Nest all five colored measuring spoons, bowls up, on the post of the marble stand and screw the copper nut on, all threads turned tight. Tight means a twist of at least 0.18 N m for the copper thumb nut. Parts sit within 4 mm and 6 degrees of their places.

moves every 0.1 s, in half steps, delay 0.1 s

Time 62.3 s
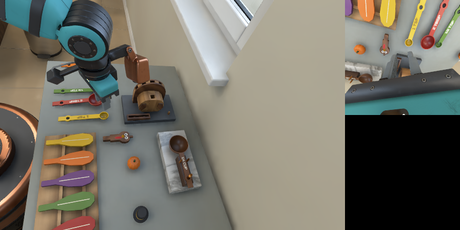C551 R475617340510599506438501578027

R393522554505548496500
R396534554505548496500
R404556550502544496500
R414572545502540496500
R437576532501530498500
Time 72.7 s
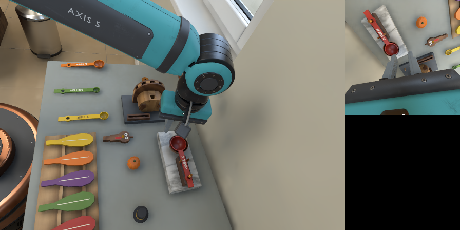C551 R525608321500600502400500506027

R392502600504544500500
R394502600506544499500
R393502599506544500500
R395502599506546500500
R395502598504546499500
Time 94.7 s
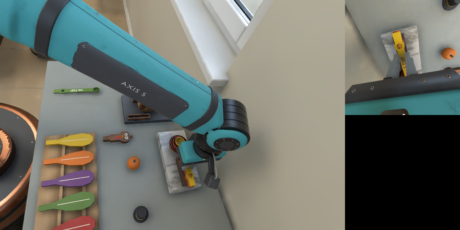C551 R546629301500600500403500474015

hold
hold
R498498501500500500512
hold
hold
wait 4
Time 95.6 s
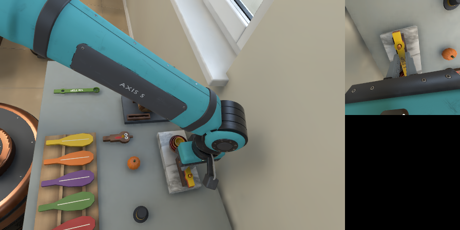C551 R546629301501600500403501474027

hold
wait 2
R499474502
R497448503498502499500
R482416512500508500500
R461404525500516500500
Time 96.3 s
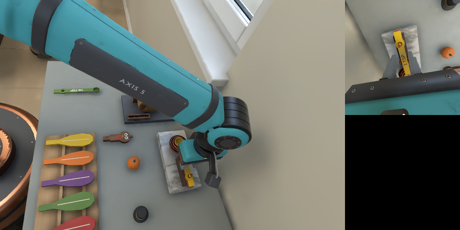C551 R546623302501600500403501475027

R434422543502528500500
R411454558500538500500
R396484567502546500500
R393498572502548500500
R390502572502548500500
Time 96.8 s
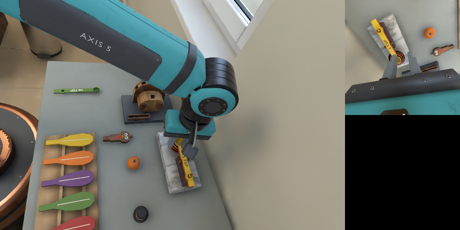C551 R529614313501600501400501501027

R391504572502548500500
R390504572502548500500
R390504570502550500500
R391504571502548500500
R392504569503548501500
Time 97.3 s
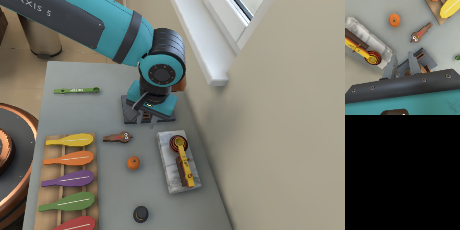C551 R507615327502600501407501536027

R392504570504548500500
R391504569504548500500
R390504569502548499500
R391502570502548499500
R391504572502548499500
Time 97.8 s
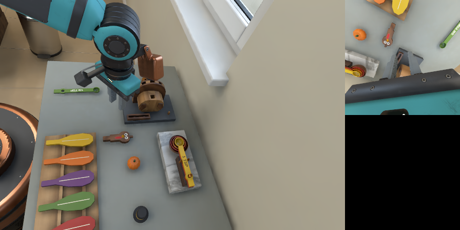C551 R485616342503600501424501565027

R391504570503548500500
R391508569503548500500
R392514569503548500500
R393526568503548500500
R395542566503548499500
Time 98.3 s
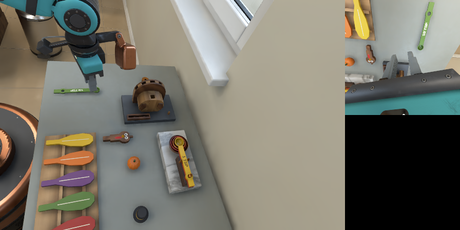C551 R463619356504600501451501587027

R404562562503544499500
R417578553501538498500
R439580537501526498500
R462570522502516501500
R481544510502508501500
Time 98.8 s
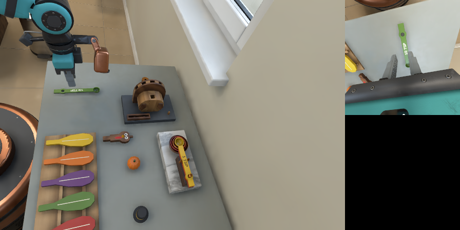C551 R448633366506600500474501596027

hold
hold
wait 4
R500500498
hold
hold
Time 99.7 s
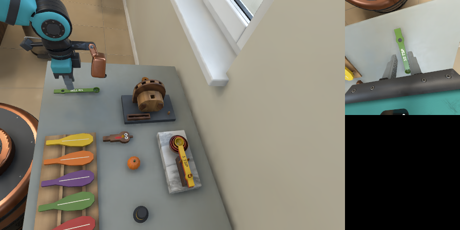C551 R447636366505600501475501597027

R498498500
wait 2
R496516501
R496532501502498500500
R496546501
R496546499
R498532500
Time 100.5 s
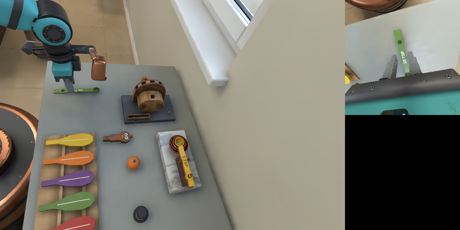C551 R447642367505600502474500597027

hold
hold
R498498500500500498473
hold
hold
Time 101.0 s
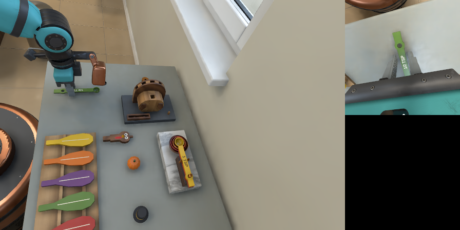C551 R447645367506600502474500597016

hold
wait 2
R498472500500500502500
R498444500
R498406500499500504500
R501382496499498506500
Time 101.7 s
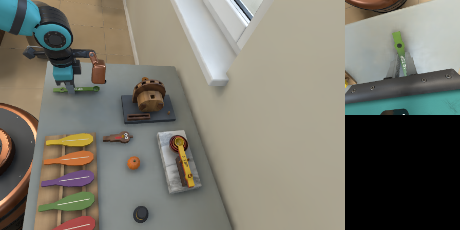C551 R446640367505600502474500597015

R511368490496494507500
R527364482496488507500
R550378465497476505500
R574398452499466504500
R593430437499458504500
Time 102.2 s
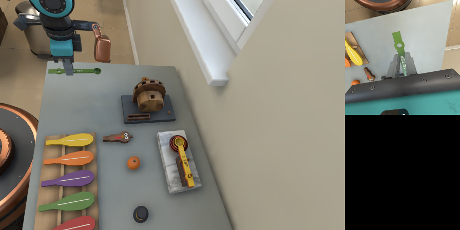C551 R451614363501600500466500594015

R603456430499454502500
R608478426497452501500
R610492425498450499500
R611498426498450499500
R612502426498448499500
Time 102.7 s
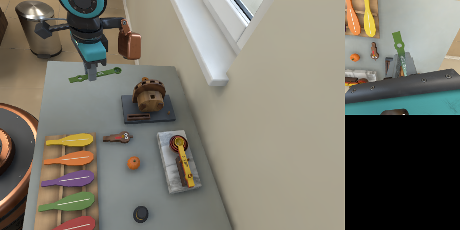C551 R473607349499600500438499578015

R610500426498450499500
R610500426499450499500
R610500425500450497500
R610500427499450498500
R610500426499450498500
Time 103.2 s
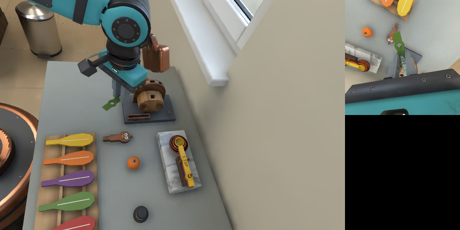C551 R496607334499600500414499551015

R610500426499450498500
R609500426499450498500
R609500427500450500500
R610500428500450500500
R609500427500450500500
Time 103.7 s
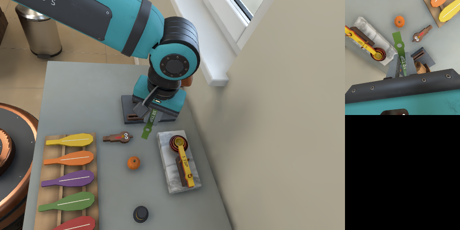C551 R519607319499600500402499517015

R609502428500452498500
R607508428498452498500
R598532436498456498500
R582560445498462500500
R553574465500476500500
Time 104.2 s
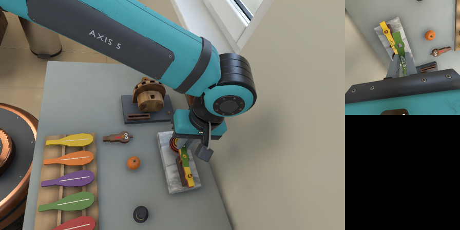C551 R541610305499600500401499483015

R526570481
R508544494500496498500
R500520500
hold
hold
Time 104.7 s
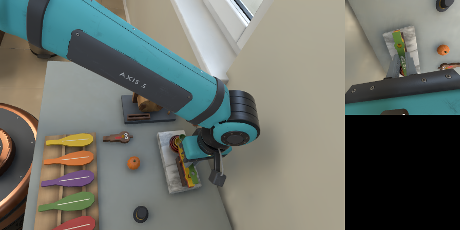C551 R546622301500600500403500475015

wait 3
R497496503
hold
hold
R499502504498498500500
R499510504
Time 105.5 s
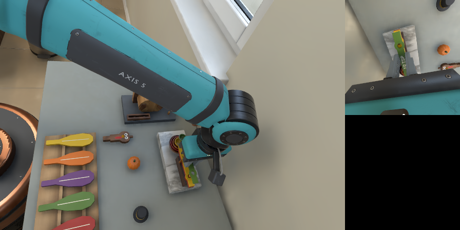C551 R546622301500600500403500475015

R499518504498496500500
R497524503498498500500
R498526501
R498526501
hold
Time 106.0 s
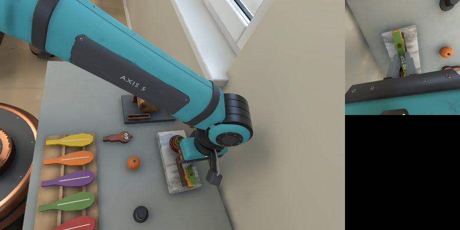C551 R546627302500600499403500474015

hold
R498500501
hold
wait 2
R498496501500500500512
hold
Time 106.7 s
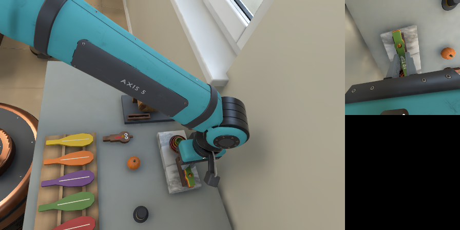C551 R546628302500600499403500474015

hold
R500498500
hold
hold
hold
R498472501
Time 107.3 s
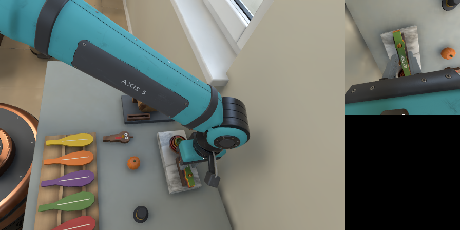C551 R546628302500600499403500474027

R498444501
R498404501
R495380505500498500519
R487374524500494500500
R478384550500486500500
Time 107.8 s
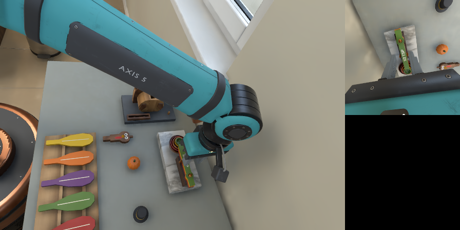C551 R546613302500600499404500473046

R466422584500476500500
R456458612500468500500
R448488628500462500500
R446502636500460500500
R446504636502460501500
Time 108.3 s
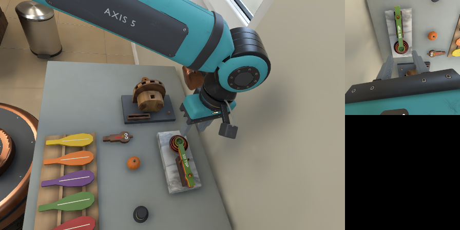C551 R539601321500600499410500456046

R445506636502460501500
R445504635502460501500
R445506635503460499500
R445504635503460500500
R445506635503460500500
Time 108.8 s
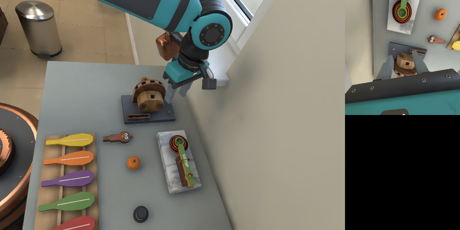C551 R528603348501600499427500432046

R446508635501460501500
R447512635501462501500
R447524632501462502500
R449540628503464500500
R453562616503466501500
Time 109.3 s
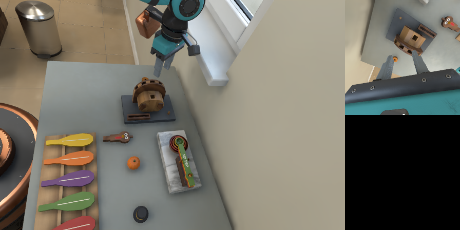C551 R517606376500600499448499414046

R459584602503470501500
R468604579502476499500
R476614559500482500500
R485602537500488500500
R491582521
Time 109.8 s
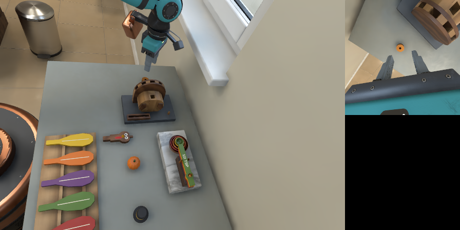C551 R510625394500600499465499406046

R495548508
hold
R497504499
hold
hold
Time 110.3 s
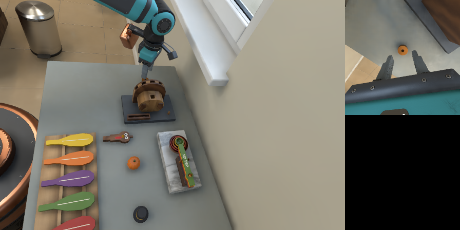C551 R509634396500600499467500406046

hold
hold
R499498496
R500498494
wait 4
R498512501502500499500
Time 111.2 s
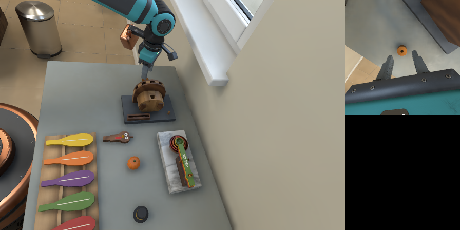C551 R509634396500600499467500406046

R498526501
R498538501
R500542500
R500538500
R500534500
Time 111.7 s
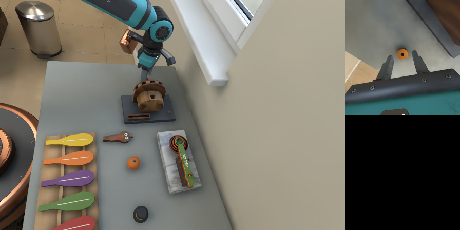C551 R509641396500600500467500406046

R497520499
hold
R497500499
R499498498500498500460
R499498498500498500460
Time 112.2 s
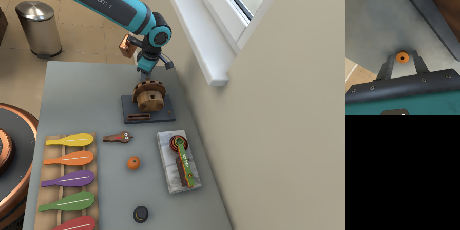C551 R509644396500600500467500406034

R499498498500500500466
hold
hold
hold
R499474498
R499446498
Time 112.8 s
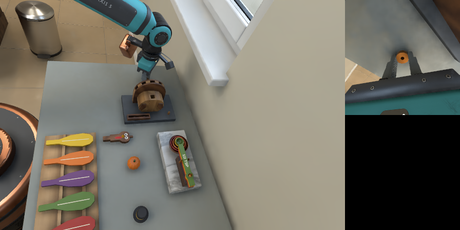C551 R509644396500600500467500406027

R499406498
R499380496
R504364486
R509364471501500502500
R519374445
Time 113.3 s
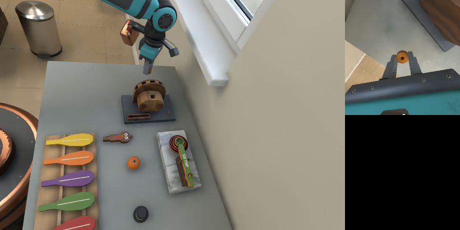C551 R510624395500600500467500406027

R528392422
R538418397
R543442381
R547468371
R548484366
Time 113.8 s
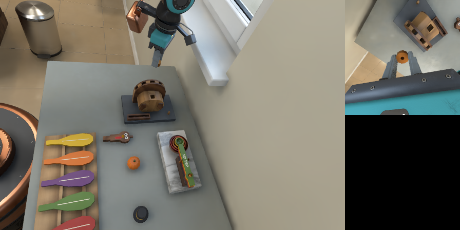C551 R517605378499600501467501406027

R550492365
R550496365
R549496364
R549498364
R549496364
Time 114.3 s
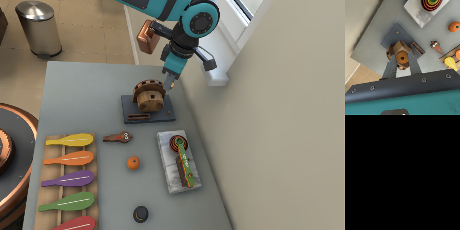C551 R527604350499600501467501406027

R550498365
R550498365
R550498365
R550498365
R550498365
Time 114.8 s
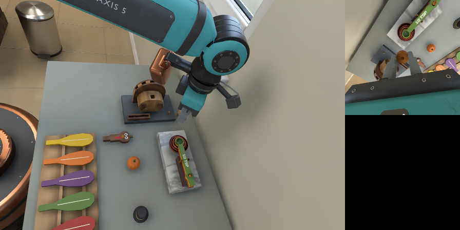C551 R537604323499600501467501406027

R550506367
R548520372
R540552397
R526580425
R514590461
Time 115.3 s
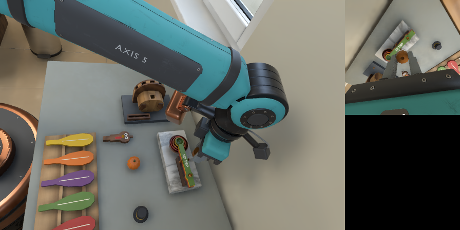C551 R547608297499600501467501406027

R505576483
R499548498
hold
hold
hold
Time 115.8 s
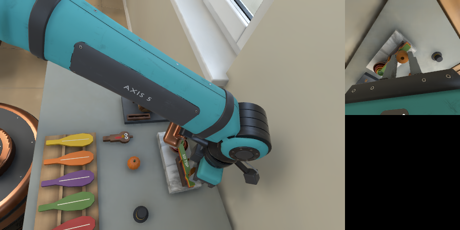C551 R548621294499600501467500406027

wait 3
R498498505
hold
hold
R499496503
hold
hold
R496502501499500498500
